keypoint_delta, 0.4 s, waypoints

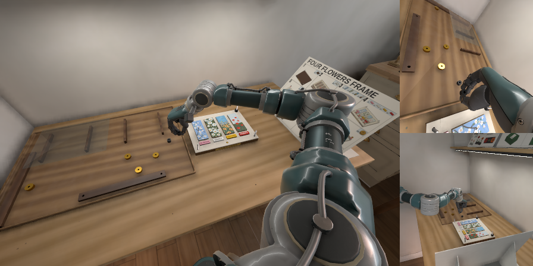R -87 475 461, 0 100 0, -95 0 32, 10, tips 16 34 124, 24 60 125, 6 57 125, -10 40 60, -21 40 54. Base. Head -38 46. Camera 560, 0 72 69, 100 0 0

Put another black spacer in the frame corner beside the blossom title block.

R566486465490500500509500497t501509497i499494498m499496498r500501497l500501498 B500500500
